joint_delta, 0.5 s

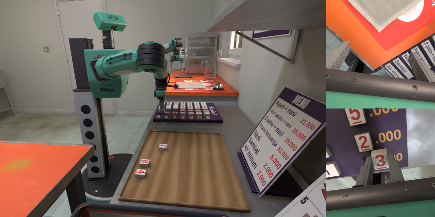R joints 106 48 -117 137 86 -72 94, 388 -186 69, 0 -1 -100, -13 -99 1, 27. L joints 102 52 -84 111 -77 102 -84, 520 242 254, -1 0 -100, 56 -83 0, 110. Torso joints 565. Base. Camera 376 -1247 424, 2 95 -32, 100 -2 -2

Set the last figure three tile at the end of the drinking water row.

R479447510511483510566473 B500500500
